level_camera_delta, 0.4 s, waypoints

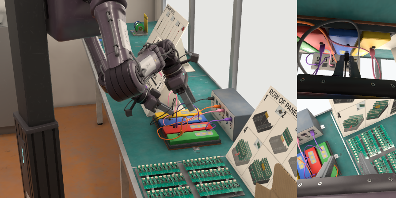R 140 701 1540, 47 88 -6, -13 0 -99, 60. L 76 843 1778, 80 58 18, -22 -1 98, 11. Base. Camera 917, 0 41 91, 100 1 0

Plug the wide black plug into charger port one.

R498500502 L500500502500500501489 B500500500
